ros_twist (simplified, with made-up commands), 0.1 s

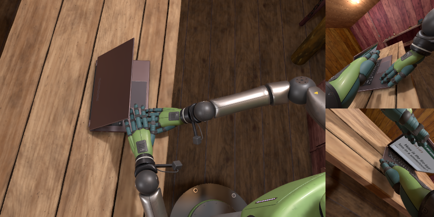R 496 140 815, 9 15 -98, 47 87 17, 32, tips 56 104 74, 27 145 95, 4 157 97, -18 147 96, -40 123 85. L 483 216 911, 46 -30 -83, -85 10 -51, 30, tips 56 -104 74, 27 -143 97, 4 -154 102, -17 -143 101, -40 -123 85. Camera 197 355 1917, 32 -21 -92, -44 -89 5

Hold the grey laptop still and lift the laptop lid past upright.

right_twist: {linear: {x: 0.000, y: 0.000, z: 0.000}, angular: {x: 0.00, y: 0.00, z: 0.00}}
right_gripper: {position: 0.017}
right_thumb: {thumb_x: 0.000, thumb_y: 0.000, thumb_z: 0.000}
right_index: {index_x: 0.000, index_y: 0.000, index_z: 0.000}
right_middle: {middle_x: -0.005, middle_y: -0.015, middle_z: 0.015}
right_ring: {ring_x: 0.004, ring_y: -0.009, ring_z: 0.006}
right_little: {little_x: 0.000, little_y: 0.000, little_z: 0.000}
left_twist: {linear: {x: 0.046, y: 0.033, z: 0.051}, angular: {x: 0.07, y: -0.07, z: 0.12}}
left_gripper: {position: 0.030}
left_thumb: {thumb_x: 0.000, thumb_y: 0.000, thumb_z: 0.000}
left_index: {index_x: 0.000, index_y: 0.000, index_z: 0.000}
left_middle: {middle_x: 0.000, middle_y: 0.000, middle_z: 0.000}
left_ring: {ring_x: 0.000, ring_y: 0.000, ring_z: 0.000}
left_little: {little_x: 0.000, little_y: 0.000, little_z: 0.000}
